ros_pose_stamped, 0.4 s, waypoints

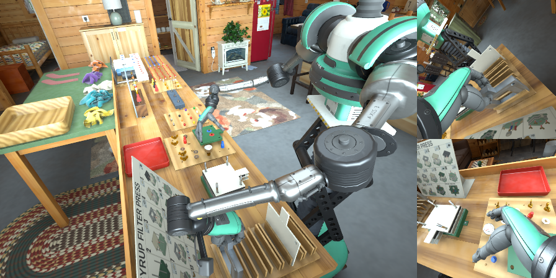R 474 -143 114, -41 61 -68, 91 33 -25, 96, tips 15 -12 123, 21 106 124, 4 106 125, -13 107 122, -28 104 102. L 413 414 144, 2 -14 -99, 92 40 -4, 13, tips 15 -35 122, 23 -63 124, 6 -63 123, -10 -40 64, -21 -39 58. Base. Camera 418 741 719, 7 -81 -58, -100 -4 -5
right_pose: {position: {x: 0.4742, y: -0.1431, z: 0.1139}, orientation: {x: -0.563, y: -0.722, z: -0.124, w: 0.382}}
right_gripper: {position: 0.0960}
right_thumb: {thumb_x: 0.0150, thumb_y: -0.0121, thumb_z: 0.1231}
right_index: {index_x: 0.0211, index_y: 0.1057, index_z: 0.1242}
right_middle: {middle_x: 0.0040, middle_y: 0.1063, middle_z: 0.1253}
right_ring: {ring_x: -0.0125, ring_y: 0.1067, ring_z: 0.1216}
right_little: {little_x: -0.0282, little_y: 0.1044, little_z: 0.1022}
left_pose: {position: {x: 0.4130, y: 0.4142, z: 0.1440}, orientation: {x: 0.547, y: 0.834, z: -0.054, w: 0.049}}
left_gripper: {position: 0.0127}
left_thumb: {thumb_x: 0.0154, thumb_y: -0.0353, thumb_z: 0.1224}
left_index: {index_x: 0.0231, index_y: -0.0629, index_z: 0.1245}
left_middle: {middle_x: 0.0062, middle_y: -0.0631, middle_z: 0.1234}
left_ring: {ring_x: -0.0102, ring_y: -0.0405, ring_z: 0.0641}
left_little: {little_x: -0.0212, little_y: -0.0390, little_z: 0.0579}
base: {forward: 0.0000, left: 0.0000, turn_left: 0.000}

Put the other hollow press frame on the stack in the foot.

right_pose: {position: {x: 0.4739, y: -0.1434, z: 0.1140}, orientation: {x: -0.563, y: -0.722, z: -0.124, w: 0.382}}
right_thumb: {thumb_x: 0.0149, thumb_y: -0.0120, thumb_z: 0.1231}
right_index: {index_x: 0.0211, index_y: 0.1056, index_z: 0.1243}
left_pose: {position: {x: 0.4116, y: 0.4136, z: 0.1406}, orientation: {x: 0.547, y: 0.834, z: -0.052, w: 0.049}}
left_gripper: {position: 0.0283}
left_thumb: {thumb_x: 0.0154, thumb_y: -0.0252, thumb_z: 0.1248}
left_index: {index_x: 0.0241, index_y: -0.0675, index_z: 0.1256}
left_middle: {middle_x: 0.0061, middle_y: -0.0673, middle_z: 0.1255}
left_ring: {ring_x: -0.0102, ring_y: -0.0405, ring_z: 0.0664}
left_little: {little_x: -0.0211, little_y: -0.0389, little_z: 0.0601}
base: {forward: 0.0000, left: -0.0001, turn_left: 0.000}
